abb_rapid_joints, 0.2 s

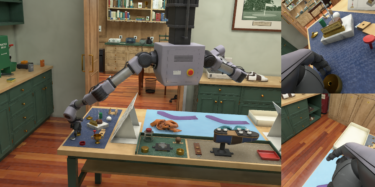R joints 17 64 111 44 -105 117, 480 -571 425, 41 24 -88, -9 -95 -30, 63, tips 15 -7 124, 25 99 126, 5 44 74, -11 40 66, -27 38 59. L joints -8 53 55 104 -45 -76, 310 640 14, 0 0 -100, -94 33 0, 62, tips 16 -9 125, 24 -86 125, 5 -85 125, -11 -40 66, -27 -38 59. Torso joints 590. Base. Camera -1726 699 906, 93 -25 -27, -25 -97 3
T_ROB_R: MoveAbsJ [16.7,64.4,110.7,44.0,-104.9,117.0], vmax, fine, tool0;
T_ROB_R: g_MoveTo 63.1;
T_ROB_R: Set_thumb [15.0,-6.5,124.3];
T_ROB_R: Set_index [25.3,99.5,126.1];
T_ROB_R: Set_middle [5.0,43.5,74.2];
T_ROB_R: Set_ring [-11.3,40.0,65.9];
T_ROB_R: Set_little [-27.0,37.5,59.2];
T_ROB_L: MoveAbsJ [-8.2,52.9,55.0,103.9,-44.9,-75.8], vmax, fine, tool0;
T_ROB_L: g_MoveTo 62.1;
T_ROB_L: Set_thumb [15.8,-8.8,124.5];
T_ROB_L: Set_index [24.1,-86.3,125.2];
T_ROB_L: Set_middle [5.0,-85.5,125.1];
T_ROB_L: Set_ring [-11.3,-40.2,65.9];
T_ROB_L: Set_little [-27.1,-37.7,59.4];
Set_torso [589.5];
Set_base [0.0,0.0,0.0];

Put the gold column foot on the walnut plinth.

T_ROB_R: MoveAbsJ [16.7,64.6,110.8,44.1,-104.9,117.1], vmax, fine, tool0;
T_ROB_R: g_MoveTo 62.8;
T_ROB_R: Set_thumb [15.3,-6.2,123.9];
T_ROB_R: Set_index [25.4,99.5,126.0];
T_ROB_R: Set_middle [5.0,43.3,74.6];
T_ROB_R: Set_ring [-11.3,40.0,66.0];
T_ROB_R: Set_little [-27.3,37.5,59.3];
T_ROB_L: MoveAbsJ [-8.2,52.7,54.9,103.9,-44.8,-76.0], vmax, fine, tool0;
T_ROB_L: g_MoveTo 58.5;
T_ROB_L: Set_thumb [14.8,-11.3,124.5];
T_ROB_L: Set_index [24.1,-82.1,125.2];
T_ROB_L: Set_middle [5.0,-82.5,125.1];
T_ROB_L: Set_ring [-11.5,-40.1,65.3];
T_ROB_L: Set_little [-27.3,-37.5,59.1];
Set_base [0.0,0.1,0.0];
